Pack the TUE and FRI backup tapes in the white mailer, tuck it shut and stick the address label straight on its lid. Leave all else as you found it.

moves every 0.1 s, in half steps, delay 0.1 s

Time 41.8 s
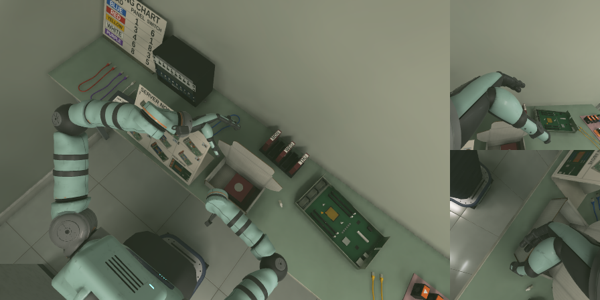C566 R535787295558569457470568567030t513518604i518561605m504561605e567741245 L521667326572550452446497416081t513510603i518411604m503411605e413679343

B489513471
B494507485
hold
hold
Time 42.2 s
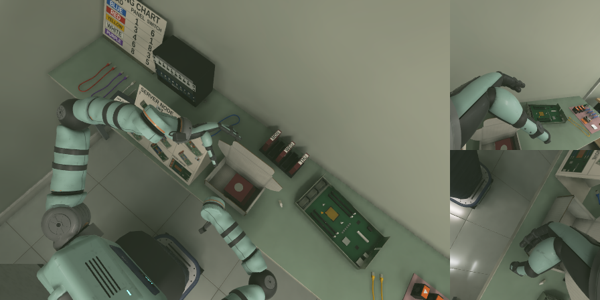C566 R533787288554568451476568569030t513518604i518561605m504561605e559741235 L521667320567550445438497421081t513510603i518411604m503411605e416679346

hold
hold
hold
R516480509507518510500t500502500i500498500m500498500 L468530502477514498500t500498501i500502501m500503500
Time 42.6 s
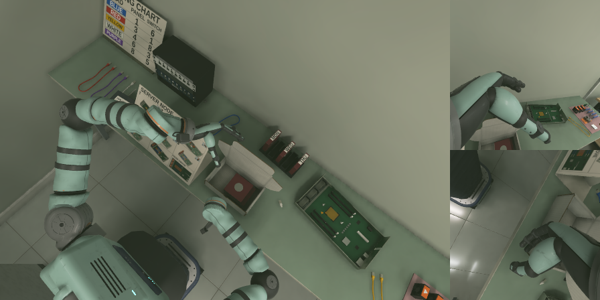C566 R533787288554569451476568569030t513518604i518561605m504561605e559741235 L522667319567550445438497421081t513510603i518411604m503411605e415678346

R539466520513538521500t500503500i500499500m499500500 L447564510455528496500t500492501i500508501m500508500
R543462524516542524500t501510498i500494499m500498500 L436574522447532492500t500489501i500511501m500512500
R543460524516540521500t499500500i500500501m500500501 L432572529447530483500t500488500i500512500m500512500
R542458520516536521500t500507499i500496500m500497500 L431564539450520472500t500489500i500511500m500512500
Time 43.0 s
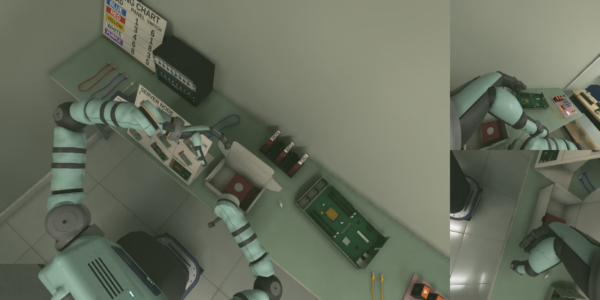C566 R540781292531580448486558580022t513524604i518558605m503560605e563738230 L511679322556526422424478438068t513501605i518421606m503420605e400699352

R539456517515534519500t500497501i500500501m500499500 L434554553456506462500t500488500i500511500m500512500
R537454516515532516500m500499500e508492488 L451548570467488456500t500486500i500512500m500512500
R537454516516532515500t500496501i500501500 L470548582480472454500t500487500i500511500m500512500
R540458516516530515500 L490550587493460458500t500496500i500504500m500504500
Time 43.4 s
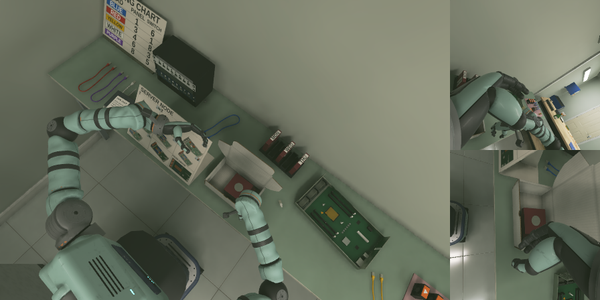C566 R548772297505588453500547588023t513522604i518557606m503558605e566735227 L499690335559487420419485443039t513487605i518435606m503435605e386725349

R540458516516530515500 L506552588502450463500t500493499i500505499m500503499
R542458514516530515500 L515552583510446471500t499500500i500503500m500502500
R542460514517528514500 L517552576515444478500t500497500i500504500m500504500
R542462514517528514500 L516552567519442485500t501492498i500506499m500503499e503462511
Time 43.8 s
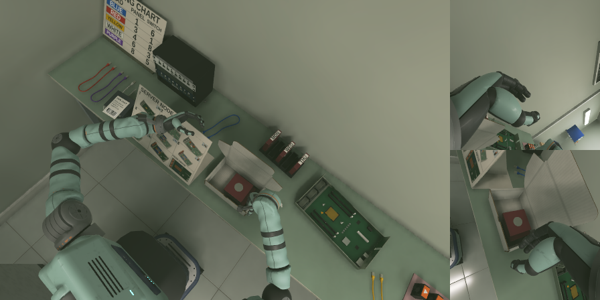C566 R556763301485592465516537591024t513521605i518558605m503558605e568732224 L501701355579472445444506417028t512481604i518441605m504440605e385734346

R543464516519530512500 L513554562524440492500t500499500i500501500m500502500
R546468515520530513500 L516554559524440498500t500494499i500504499m500502500
R547472514520530513500 L517552555526440502500t501488497i500509498m500505499
R550478514522530512500 L517550546526442508500t500502500i500498500m500500501
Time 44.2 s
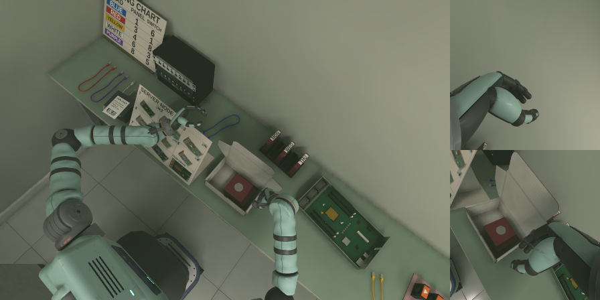C566 R566756306469594483533527590024t513521605i518558605m503558605e569732221 L505712370594474478484524404020t513476604i518445605m504443605e390733348

R553484514523532511500 L517546538524442512500t500505501
R553492514524532512500 L515542533526442516500t499508502m500497501
R553500511524530512500 L515538528526444519500m500499500
R551508510524530509500 L515534525521446522500
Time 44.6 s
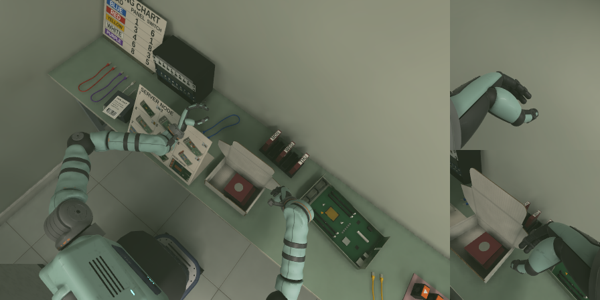C566 R577754311459591508552516584024t513521605i518558605m503558605e569735218 L508723380598484515521544412023t513478604i518443605m504442606e400741348

R551516510523530508500 L514528524518446525500
R548520507521526506500 L512524522517446529500
R547524506521526506500 L512520519515448533500
R544530506520524505500e484538496 L513518518511450535500
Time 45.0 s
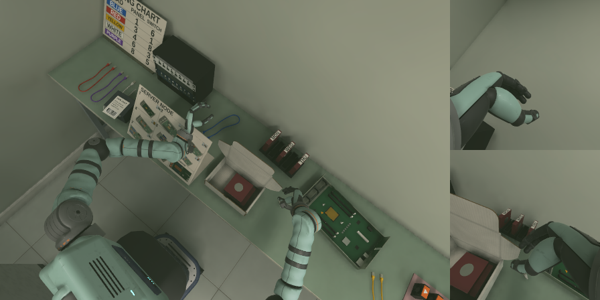C566 R589757314457585532568507573024t513521605i518558605m503558605e567742215 L511730387586498552542561433024t513479604i518442605m504442605e412747346

R540534507520522505500 L512516517505450538500
R527540512517520502500 L510512518497454541500
R512544519513516501500 L512508517492456544500
R494542524507508501500 L512506514486460544500e561486494
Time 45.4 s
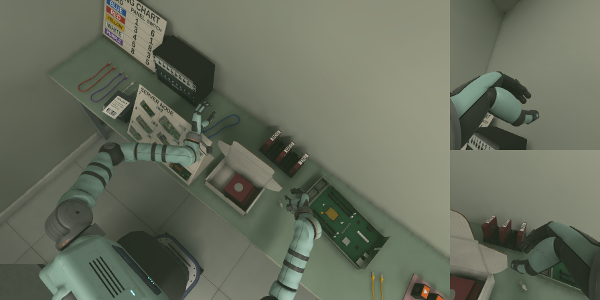C566 R597766317461578549578500562024t513521605i518558605m503558605e564749215 L513735392559519578542575450024t513479604i518442605m504442605e425749344

R482538525 L512508511480464547500
R485522516 L511510505473472549500
L513512498466478548500
R496496499 L512512493462484547500
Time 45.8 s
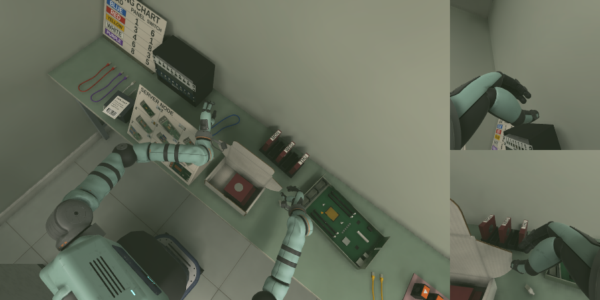C566 R595773321461577551580500560024t513521605i518558605m503558605e561752218 L516739395527548583527579445024t513479604i518442605m504442605e437745342

L514512488460490545500
L516514480456498544500e547462494
L519512474455506543500
L521512465453514538500
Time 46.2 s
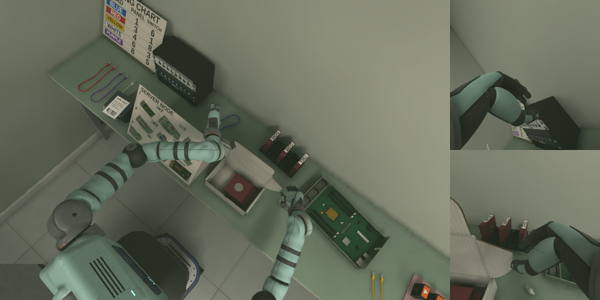C566 R595773321461577551580500560024t513521605i518558605m503558605e561752218 L518743392504574568509567426024t513479604i518442605m504442605e444739341

L521512460452520534500
L523512455452524531500
L521518457454524528500
L520542464464520524500
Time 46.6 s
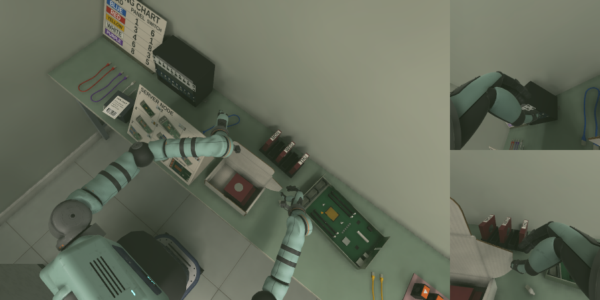C566 R595773321461577551580500560024t513521605i518558605m503558605e561752218 L524747381486593534479531407024t513479604i518442605m504442605e453732338

L515568475475514515500
L508582486488506507500
L503580491496502502500
L498548496
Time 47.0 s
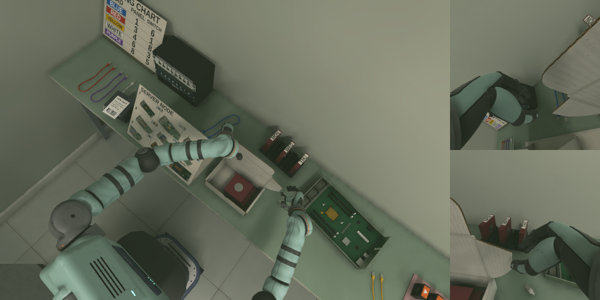C566 R595773321461577551580500560024t513521605i518558605m503558605e561752218 L527763376478595521469513406024t513479604i518442605m504442605e456739334

R496496499
L496498499
hold
hold
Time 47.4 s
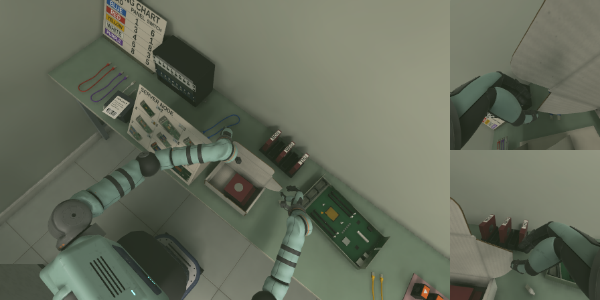C566 R595773321461577551580500560024t513521605i518558605m503558605e561752218 L527768376479595521469513406024t513479604i518442605m504442605e456741333

hold
R496496502 L497494500
R494496500 L496492499
hold
hold
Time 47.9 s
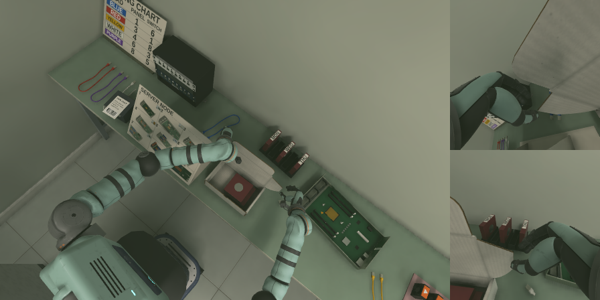C566 R594773321461577551580500560024t513521605i518558605m503558605e561752218 L527767376479596521469514406024t513479604i518442605m504442605e455740333

L496496499
R497496500
R494500503 L497504500
R492510509 L497520500
R489516512 L496532502
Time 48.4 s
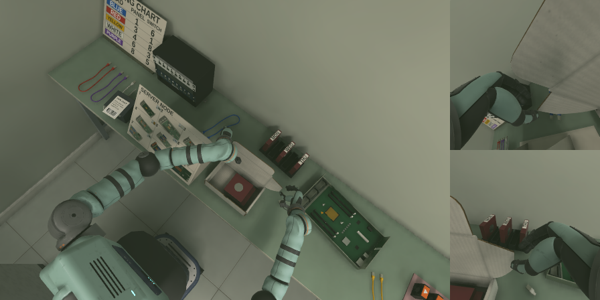C566 R594774322461577551580500560024t513521605i518558605m503558605e561752219 L527769376479595521469514406024t513479604i518442605m504442605e455742333

R488518513 L496538502e501514493
R488518513 L496538502
R491518513 L496536502500500500500
R490514510500502500500 L496528502
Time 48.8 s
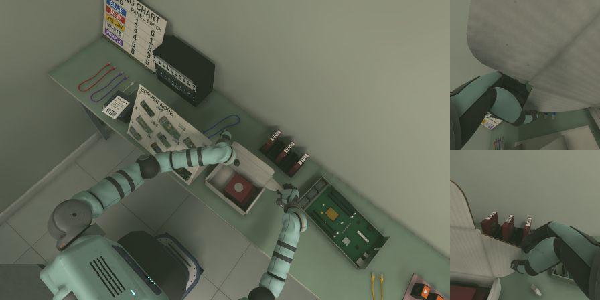C566 R592779325461577551580500560024t513521605i518558605m503558605e559754222 L527778377479595521469514406024t513479604i518442605m504442605e455745331

L497512500
R496498499500500500500 L497500497
L497496497500500500500
Rt500506500i500495500m500495500 Lt500494500i500503501m500505500
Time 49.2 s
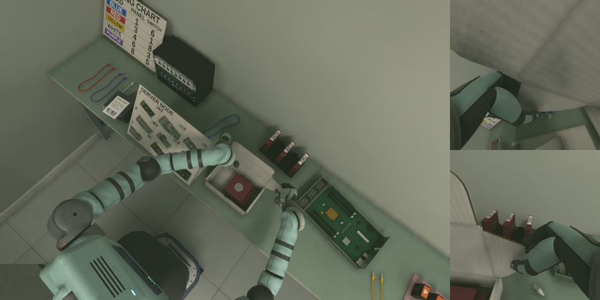C566 R592780326461577552580500560024t513521605i518558605m503558605e558754222 L527780377478595521469513406024t513479604i518442605m504442605e455746330

hold
Rt500506500i500495500m500495500 Li500505500m500506500
Rt500505500i500494500m500495500 Lt500496500i500507500m500506500
Rt500505500i500495500m500495500 Lt500496500i500507500m500506500
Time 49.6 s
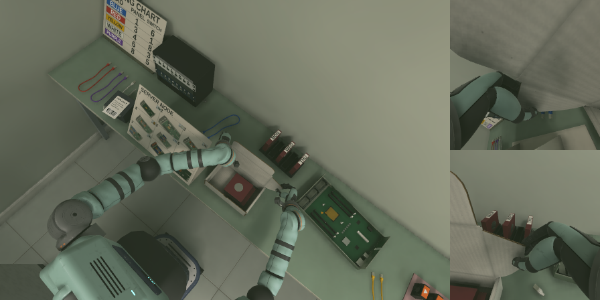C566 R592780326461577551580500560012t513527605i518552606m503552605e558754222 L527780377478595521469513406013t513473604i518447606m504449606e455746330

Rt500505500i500494500m500495500 Lt500496500i500506500m500506500
Rt500505500i500494500m500495500 Lt500496500i500507499m500506499
Rt500506500i500494500m500495500 Lt500499500i500507499m500501499
Rt500501500 Lt501495499i500503499m500502499
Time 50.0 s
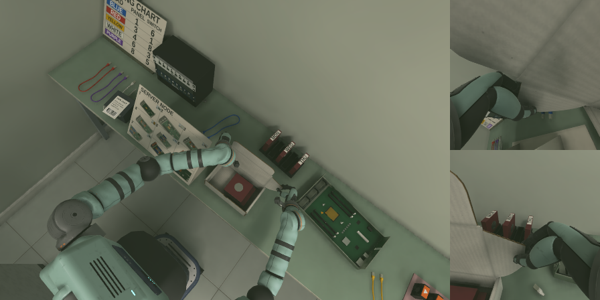C566 R592780326461577551580500560002t513532605i518545606m503547606e558754222 L527780377478595521469513406004t512471605i518455605m503453606e455746330

Rt501509496i500494497m500497498 Lt502486495i499507497m500505498
Rt502518492i499490495m500494496 Lt503478490i499511494m500508496
Rt503526487i499486492m500493495 Lt503478490i499511494m501510495
R496496496501506501500t503524489 L496496496500496500500t503478490i499512494m501511495
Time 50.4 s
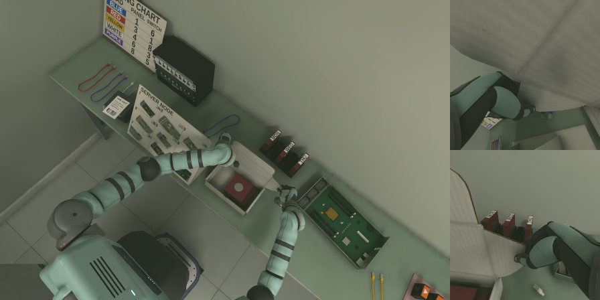C566 R592780326461577551580500560000t513534604i517543605m503546605e558754222 L527780377478595521469513406000t512467604i518458604m503453606e455746330

R487498488507520504500m501492496 L491496489500490500500
R482498481513530507500i501485493 L487496482500484500500
R480498481514532508500 L487496479500480500500
R478498485513534507500 L491496480499480499500
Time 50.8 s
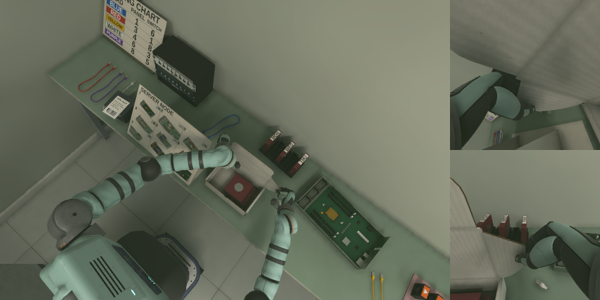C566 R589780324468572562588500547000t511534604i516543605m503547605e557759218 L525780374477595519477513404000t512467604i516458604m504454606e456746330

R477498489511534505500 L492496482499480499500
R476498491513534504500 L494496480500480497500
R474498492513534504500 L497494480500478494500
R473498494514534502500m501489495 L498494479501474493500
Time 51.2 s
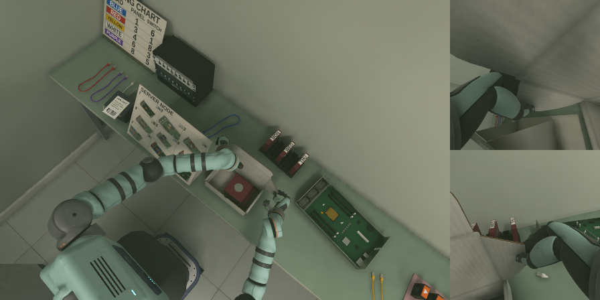C566 R586781321485564575598500519000t511535604i517544605m503548605e546772215 L524780371476596514495513401000t511467604i516458604m504454606e459744329

R470498497514532502500 L498494476504470490500
R469498498516530501500 L501494473505468489500
R467498500517528499500e445528515 L502494474509468487500
R469498501517524499500e462518508 L502496474512468487500t503480491i500515493
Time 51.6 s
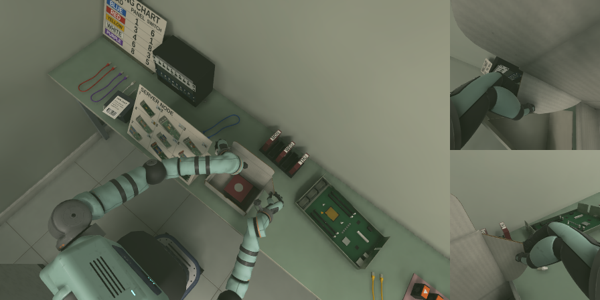C566 R581781320503555584600500496000t512535604i517544605m505546605e533780217 L524780366481597514519517403000t512466604i516457605m504455605e463742326

R472498504514518500500e472512507 L505496474511468485500
R473498505511512500500e479508505 L505496477511470483500
R476498505508506500500t505522490m499493497e489504503 L502496480511476477500
R478496506506502500500e499500501 L502498483509480473500
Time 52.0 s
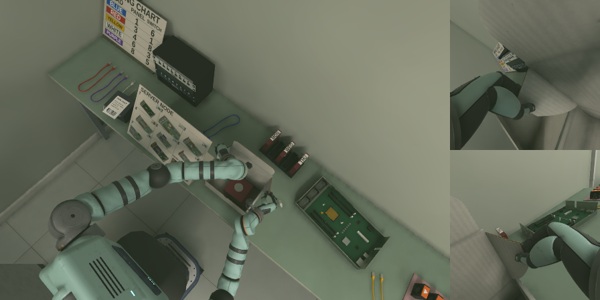C566 R577781321512548587599500486000t513535604i517544605m505544604e528782217 L526780362490598519542521412000t513466604i517456605m504456605e465742323

R479496508e503498503 L501498484507480469500
R480496509e507496504 L501498484507482469500t502481491i499517491m500506497
R480498509t504523489m500496498e507496504 L502498483507484469500
R480498506e507496504 L504498484509484467500
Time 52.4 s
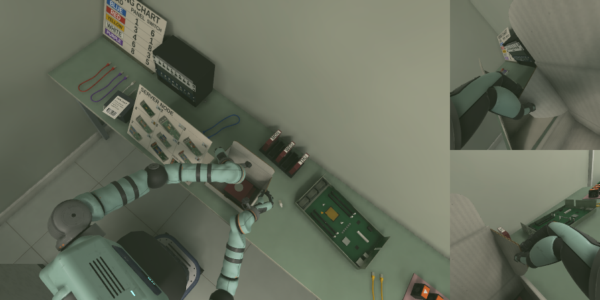C566 R574781322513547587599501485000t514534605i517544605m504543604e529782217 L527780359510597524558514420000t514466604i518456605m503457604e462746324

R480498506e507496501 L502500483510486466500
R479502502e503498500 L499504480510488466500t500481491m501504498
R476506497e497504494 L494508478513490466500
R474512492 L488514475514492467500m500502499
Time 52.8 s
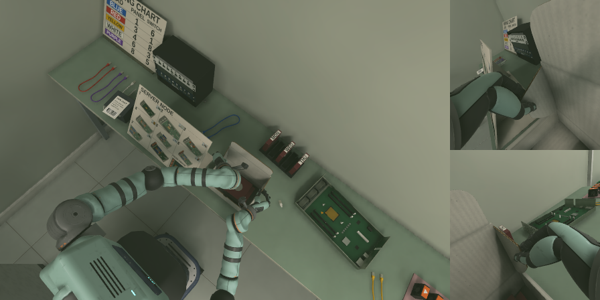C566 R571782322513547587599500485000t514534605i517545606m504544604e529782217 L528782356530589534568505427000t516466604i518455605m504459603e457754323

R474516487t502524488 L484518474516494468500
R478520485 L481522474519496468500e458552486
R480524484 L479528475523496470500t497481491m500501500e457550482
R481526485 L479532478525498471500
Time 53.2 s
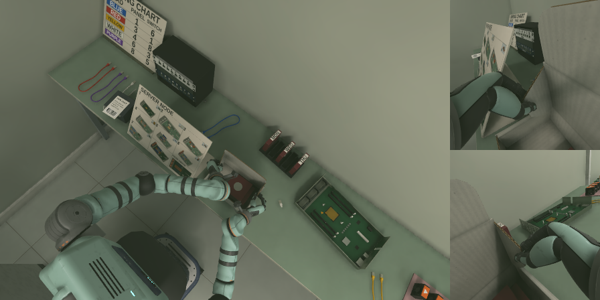C566 R567786318514546588599500485000t513534605i517545606m504544604e526784212 L525786351548574547571498430000t516466604i518455605m503459603e449765320

R483528486 L481532482526500472500
R484530488 L482534484525504474500
R487530491 L485536486525506474500
R488528492 L487534491525508474500
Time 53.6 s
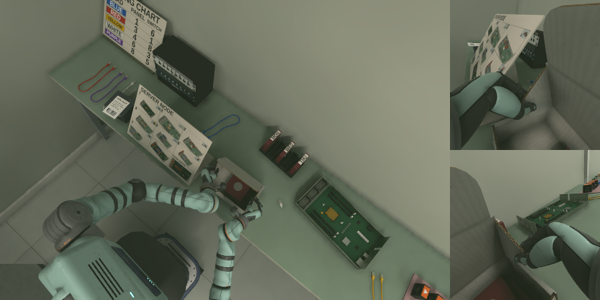C566 R564792315513546588599500485000t512533604i517545606m504544604e523786208 L522792348562553558570497428000t515466604i518455605m503458604e439774316

R493524493 L490532493525512477500
R496522496 L491530495525516477500
R496520496t504519492i499487494m500498499 L494528495523518475500t496480491e465508508
R497516497t504520491i499486494 L496524496518516481500
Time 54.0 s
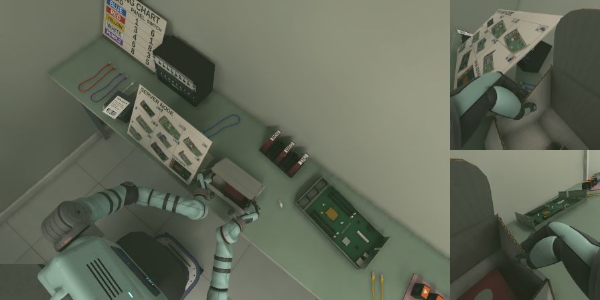C566 R563798313514546588599500485000t511533604i517546606m503544604e522787206 L520797347575530559562499421000t515467604i518456605m503457604e431777315

R499506499t505522490i499483492m500497499
Rt506525488i500481491m500496498 L501506499503504497500
hold
Rt505519492i499486494m500498499 L503502497
